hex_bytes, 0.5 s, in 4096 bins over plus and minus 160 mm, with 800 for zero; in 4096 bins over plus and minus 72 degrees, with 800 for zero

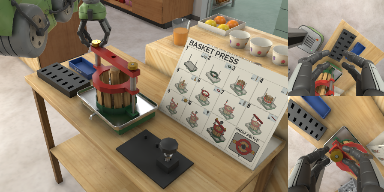R -176 474 1007, 0 100 0, 100 0 -4, 32, tips 18 -24 147, 18 24 147, -18 24 146, -18 -24 146. L -406 444 1094, 0 100 -1, 25 1 97, 32, tips 18 24 147, 18 -24 146, -18 -24 147, -18 24 147. Base. Camera 728, 0 58 81, 100 -1 0

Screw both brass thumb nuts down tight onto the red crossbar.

7FD80E7FE800800800BED8008008008008008008008008008008008007F18007FF800800800BE3800800800800800800800800800800800800800800800
